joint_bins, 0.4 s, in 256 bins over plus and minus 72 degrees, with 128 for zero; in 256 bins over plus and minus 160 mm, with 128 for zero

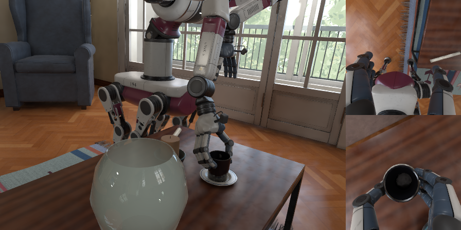R joints 128 11 -15 85 -17 26 123, 687 -452 60, 46 -19 -87, -39 -92 0, 57, tips 0 -40 145, 23 31 147, 0 34 147, -23 28 146. L joints 138 2 61 118 85 60 25, 460 -35 248, 0 0 -100, 0 -100 0, 126, tips 0 76 145, 23 -74 147, 0 -74 147, -23 -74 147. Torso joints 8. Camera 1004 -1090 424, -59 75 -31, 78 63 5

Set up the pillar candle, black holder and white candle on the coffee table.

128 128 128 128 128 128 128 136 128 121 128 128 133 128 128 135 128 128 134 128 128 128 128 128 128 128 128 255 128 128 128 128 128 128 128 128 128 128 128 128 128
